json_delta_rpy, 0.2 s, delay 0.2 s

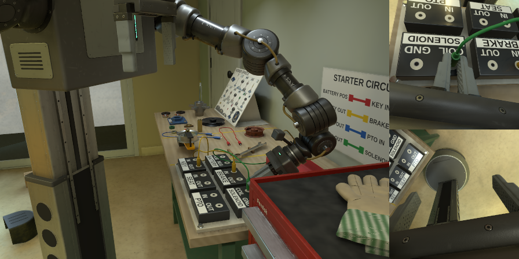R 343 -177 420, 0 0 -100, 0 -100 0, 110. L 441 132 66, -74 -34 -58, -42 91 0, 11. Base. Camera 630 -616 454, -42 86 -29, 90 42 -3

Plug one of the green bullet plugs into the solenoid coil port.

{"left": {"position": {"x": 0.0, "y": 0.0, "z": -2.9}, "grip": 0.00}}
